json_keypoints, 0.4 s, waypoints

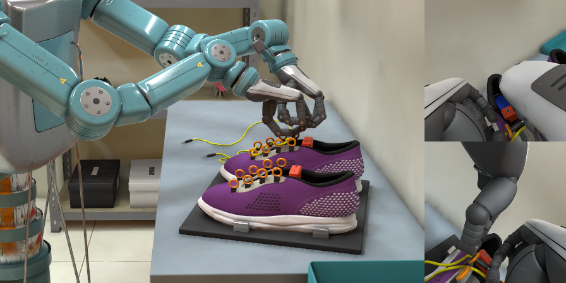R 665 -3 121, 34 -7 -94, 94 10 33, 0, tips 17 38 107, 20 51 108, 6 44 63. L 664 41 125, -10 -44 -89, -99 2 10, 7, tips 18 -31 107, 18 -62 108, 6 -43 74. Base. Camera 839 -1374 555, -23 92 -31, 97 25 1
{"right": {"points": [624.1, 5.9, 234.0, 655.2, -3.6, 118.1, 674.0, -1.5, 124.7], "thumb": [17.4, 38.0, 106.6], "index": [19.6, 50.8, 108.4], "middle": [6.5, 44.3, 63.4]}, "left": {"points": [675.7, 94.2, 231.9, 650.7, 41.2, 126.3, 677.1, 40.5, 123.8], "thumb": [17.5, -31.1, 106.9], "index": [18.1, -62.1, 107.8], "middle": [6.1, -43.2, 74.3]}, "base": [0.0, 0.0, 0.000]}

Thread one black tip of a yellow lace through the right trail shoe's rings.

{"right": {"points": [629.6, 5.1, 245.5, 654.3, -21.2, 130.6, 673.5, -18.7, 135.9], "thumb": [18.8, 49.2, 100.4], "index": [21.8, 39.7, 101.1], "middle": [6.5, 44.4, 63.3]}, "left": {"points": [682.0, 91.9, 229.2, 651.4, 21.8, 135.8, 677.3, 20.3, 132.1], "thumb": [17.4, -31.3, 106.8], "index": [18.0, -61.9, 107.7], "middle": [6.0, -43.4, 74.6]}}
